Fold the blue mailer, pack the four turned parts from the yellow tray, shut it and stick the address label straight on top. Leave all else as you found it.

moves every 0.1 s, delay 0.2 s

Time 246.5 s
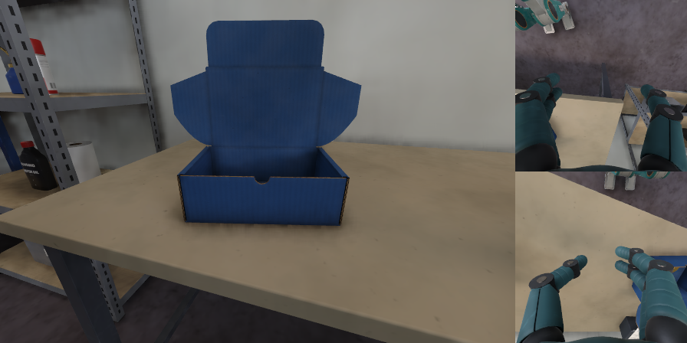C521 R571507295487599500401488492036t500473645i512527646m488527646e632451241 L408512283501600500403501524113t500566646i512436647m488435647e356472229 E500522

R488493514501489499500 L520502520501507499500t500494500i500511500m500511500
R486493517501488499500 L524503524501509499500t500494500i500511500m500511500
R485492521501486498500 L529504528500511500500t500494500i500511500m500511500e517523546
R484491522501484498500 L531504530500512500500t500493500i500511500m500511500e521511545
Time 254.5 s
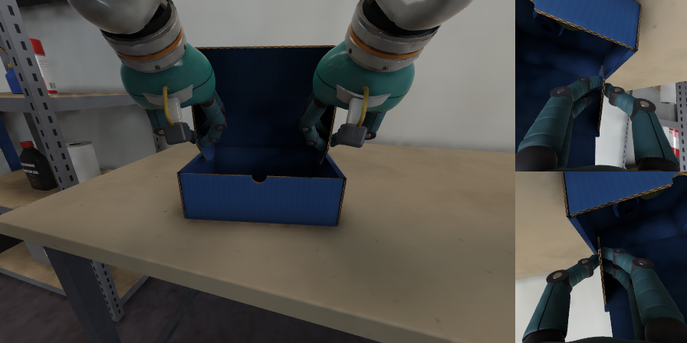C521 R524518326503566575404482521000t500492645i512505645m488506646e596466289 L477519328504567575402519488000t500508645i512495646m488494646e401468292 E500522

R500511497510500500500 L501509497510500500500
R500505499
hold
hold
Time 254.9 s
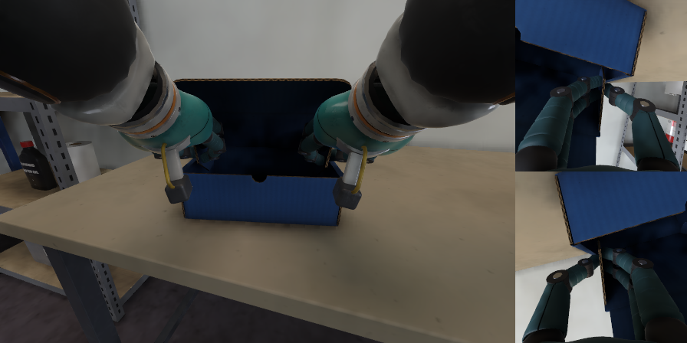C521 R524523325503551586404478516000t500492644i512505645m488506646e593474290 L477524326505552585403522492000t500508645i512495646m488494646e402477292 E500522

R501499501497500498500t500517491i500488495m500485493 L501497501499500502500t500482490i500513494m500513493
R502497501495499497500t500505498i500496499m500495499 L500494502496501504500t500495498i500504499m500504499
R503491501491496494500t500499500i500501500m500501500 L498489502492504507500t500501500i500499500m500499500
R505487501487493491500t500498500i500502500m500502500 L496484502489506510500t500502500i500498500m500497500
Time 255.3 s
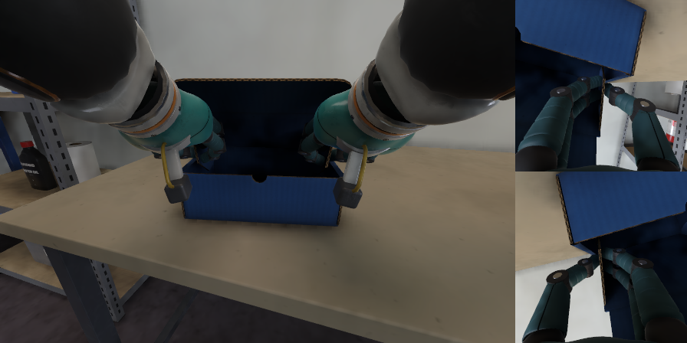C521 R524523325504553585403480517000t500492645i512506646m488506647e593474290 L477523326505554584402520492000t500509645i512495646m488494646e402477292 E500522

R505479497486493490500t500497499i500503499m500503499 L495477498487507510500t500502499i500496500m500496500e493464497
R503473493486494492500t500497499i500505499m500505499 L496473492486506508500t500503499i500494500m500495500e494463496
R501470490488495496500t500487500i500514501m500514500 L497471490488504505500t500512499i500485500m500487500
R505472491490497498500t500476500i500522501m500521500 L494473491490502503500t500523499i500478500m500480500
